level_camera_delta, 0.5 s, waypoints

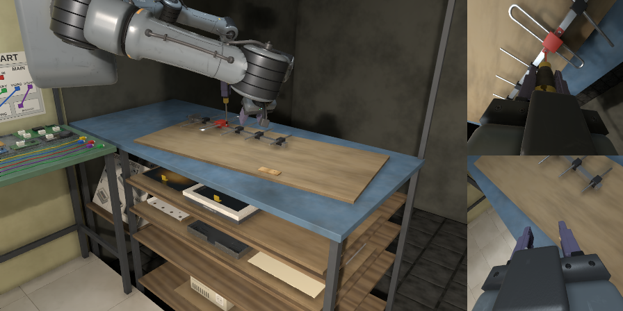R 56 357 1202, -22 71 67, 95 0 31, 50. L -36 377 1681, 0 100 -1, 28 1 96, 33. Base. Camera 568, 0 38 93, 100 0 0

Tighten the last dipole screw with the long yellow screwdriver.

R500500500500500500500 L500495501500388501490 B500500500
